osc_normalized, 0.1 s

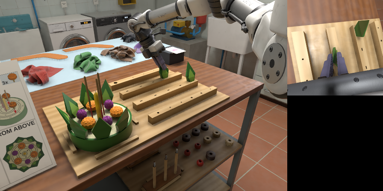R 806 -200 928, -30 -38 -88, -95 1 32, 11. Base. Camera 153 367 1273, 71 -50 -50, -59 -81 -3

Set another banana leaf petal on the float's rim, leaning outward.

[-0.002, 0.006, 0.073, -0.001, 0.002, -0.014, 1.00, 0.000, 0.000, 0.000]
